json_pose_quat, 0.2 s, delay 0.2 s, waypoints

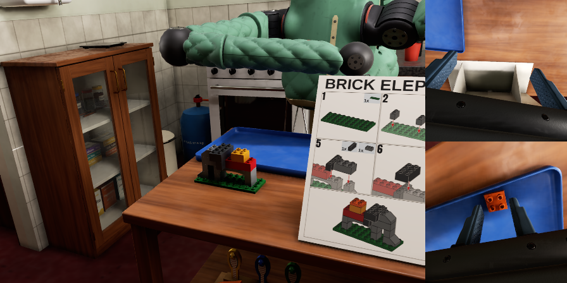R 490 236 38, 0 0 -100, -1 100 0, 39. L 581 468 319, 0 0 -100, 0 100 0, 110. Camera 1480 537 400, -74 -58 -34, -60 80 -7
{"right": {"position": [0.490, 0.236, 0.038], "rotation": [0.002, 0.005, -1.000, 0.000], "gripper": 0.039}, "left": {"position": [0.581, 0.468, 0.319], "rotation": [0.001, 0.000, -1.000, 0.000], "gripper": 0.110}}

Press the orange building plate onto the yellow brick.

{"right": {"position": [0.490, 0.236, 0.020], "rotation": [0.002, 0.003, -1.000, -0.001]}}
